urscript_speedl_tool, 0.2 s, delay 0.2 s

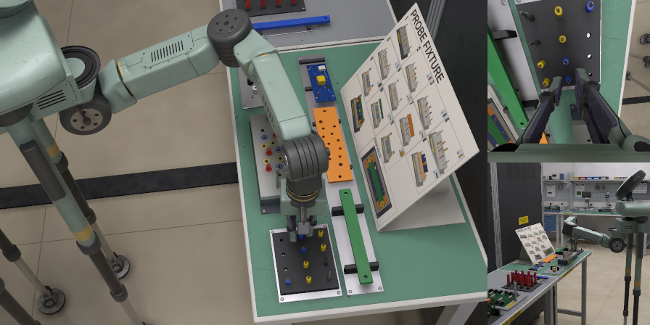R 56 1053 596, 0 100 0, -100 0 4, 20. Camera 1918, -5 81 59, 100 6 0

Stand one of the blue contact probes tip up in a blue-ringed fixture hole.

speedl(in_tool([-0.002, -0.004, 0.063, 0.00, 0.00, 0.00]), a=5)
rq_move(213)
